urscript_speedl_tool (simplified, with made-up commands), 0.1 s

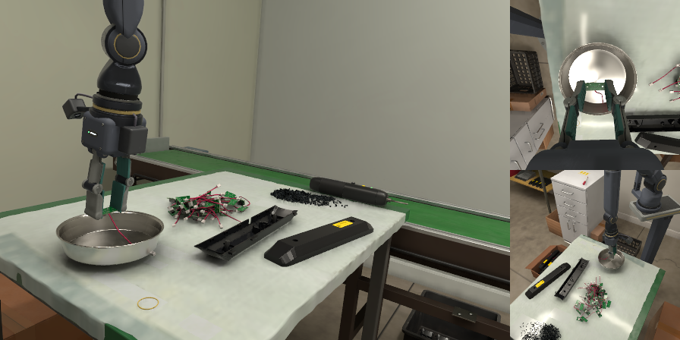R -204 184 544, -13 99 7, 49 0 87, 31. Camera 261, 2 21 98, 100 -8 0

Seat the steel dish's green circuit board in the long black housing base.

speedl(in_tool([-0.029, 0.008, -0.042, 0.01, 0.18, 0.00]), a=5)
rq_move(253)
